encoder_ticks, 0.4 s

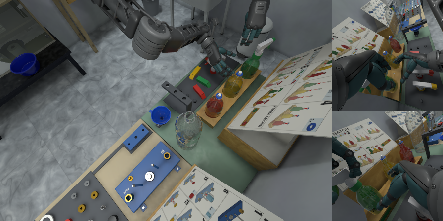R joints 76 10 -121 101 6 -98 -162, 534 18 110, 79 43 -44, 48 -88 0, 95, tips 15 -8 124, 21 101 125, 4 101 125, -12 101 122. L joints 78 47 -84 108 79 -53 5, 523 77 206, 0 0 -100, -55 84 0, 36, tips 15 -21 124, 24 -73 126, 6 -72 125, -10 -40 66. Torso joints 386. Base. Camera 692 -522 710, -34 24 -91, 73 68 -9
2914,2162,672,3195,2118,931,210,95,15,-8,124,21,101,125,4,101,125,-12,101,122,2936,2582,1093,3277,2943,1447,2102,36,15,-21,124,24,-73,126,6,-72,125,-10,-40,66,386,0,0,2048

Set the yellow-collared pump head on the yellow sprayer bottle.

2926,2274,617,3237,2044,951,284,95,15,-9,124,21,102,126,4,102,125,-13,101,122,2848,2563,1064,3243,3124,1462,1651,36,15,-21,124,23,-73,125,6,-72,125,-10,-41,65,386,0,0,2048
